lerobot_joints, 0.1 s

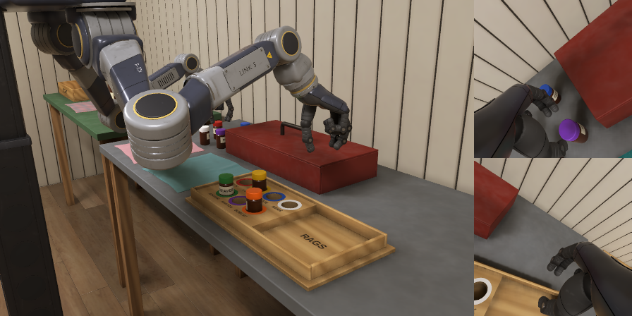R joints 90 68 -78 107 57 -73 23, 452 -420 204, 0 0 -100, 98 -20 0, 42, tips 15 18 124, 24 75 125, 6 76 125, -10 40 66, -21 39 60. L joints 19 36 -13 78 12 -77 -6, 612 277 109, -1 0 -100, -100 0 1, 45, tips 15 -17 124, 24 -77 125, 7 -77 125, -10 -40 66, -21 -39 60. Torso joints 615. Base. Camera -177 -1068 474, 51 80 -32, 84 -55 -4
{"right_j1.pos": 90.3, "right_j2.pos": 67.6, "right_j3.pos": -77.9, "right_j4.pos": 106.7, "right_j5.pos": 57.2, "right_j6.pos": -72.6, "right_j7.pos": 22.7, "right_grip.pos": 44, "right_thumb_x.pos": 15.2, "right_thumb_y.pos": 18.3, "right_thumb_z.pos": 124.1, "right_index_x.pos": 23.6, "right_index_y.pos": 75.5, "right_index_z.pos": 125.4, "right_middle_x.pos": 6.0, "right_middle_y.pos": 75.6, "right_middle_z.pos": 125.4, "right_ring_x.pos": -9.9, "right_ring_y.pos": 40.1, "right_ring_z.pos": 65.9, "right_little_x.pos": -21.0, "right_little_y.pos": 39.2, "right_little_z.pos": 59.6, "left_j1.pos": 19.3, "left_j2.pos": 36.2, "left_j3.pos": -12.5, "left_j4.pos": 77.8, "left_j5.pos": 11.8, "left_j6.pos": -76.7, "left_j7.pos": -5.9, "left_grip.pos": 47, "left_thumb_x.pos": 14.6, "left_thumb_y.pos": -17.0, "left_thumb_z.pos": 124.1, "left_index_x.pos": 23.5, "left_index_y.pos": -77.5, "left_index_z.pos": 125.4, "left_middle_x.pos": 6.6, "left_middle_y.pos": -77.1, "left_middle_z.pos": 125.3, "left_ring_x.pos": -10.1, "left_ring_y.pos": -39.9, "left_ring_z.pos": 66.2, "left_little_x.pos": -21.1, "left_little_y.pos": -39.5, "left_little_z.pos": 59.7, "t1.pos": 615.3, "forward.pos": 0.0, "left.pos": 0.0, "turn_left.pos": 0.0}

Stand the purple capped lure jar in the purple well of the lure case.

{"right_j1.pos": 90.3, "right_j2.pos": 67.6, "right_j3.pos": -77.9, "right_j4.pos": 106.7, "right_j5.pos": 57.1, "right_j6.pos": -72.6, "right_j7.pos": 22.7, "right_grip.pos": 44, "right_thumb_x.pos": 15.4, "right_thumb_y.pos": 18.3, "right_thumb_z.pos": 124.1, "right_index_x.pos": 23.6, "right_index_y.pos": 75.5, "right_index_z.pos": 125.4, "right_middle_x.pos": 6.0, "right_middle_y.pos": 75.9, "right_middle_z.pos": 125.4, "right_ring_x.pos": -9.9, "right_ring_y.pos": 40.0, "right_ring_z.pos": 65.5, "right_little_x.pos": -21.5, "right_little_y.pos": 39.3, "right_little_z.pos": 58.9, "left_j1.pos": 19.3, "left_j2.pos": 35.5, "left_j3.pos": -12.6, "left_j4.pos": 77.2, "left_j5.pos": 11.5, "left_j6.pos": -75.3, "left_j7.pos": -6.0, "left_grip.pos": 47, "left_thumb_x.pos": 14.8, "left_thumb_y.pos": -17.1, "left_thumb_z.pos": 124.2, "left_index_x.pos": 23.5, "left_index_y.pos": -77.7, "left_index_z.pos": 125.4, "left_middle_x.pos": 6.6, "left_middle_y.pos": -77.1, "left_middle_z.pos": 125.3, "left_ring_x.pos": -10.2, "left_ring_y.pos": -39.9, "left_ring_z.pos": 66.2, "left_little_x.pos": -20.7, "left_little_y.pos": -39.0, "left_little_z.pos": 59.6, "t1.pos": 615.4, "forward.pos": -0.1, "left.pos": 0.1, "turn_left.pos": 0.0}
